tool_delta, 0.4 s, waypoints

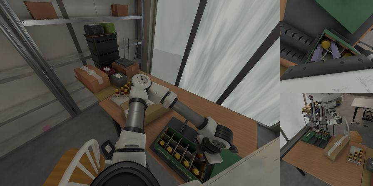R 319 571 153, 10 100 0, 5 0 -100, 29. Base. Head -21 41. Camera 668, 0 66 75, 100 0 0

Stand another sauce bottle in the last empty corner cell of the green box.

R481469448501500489507 B500500500 E501500
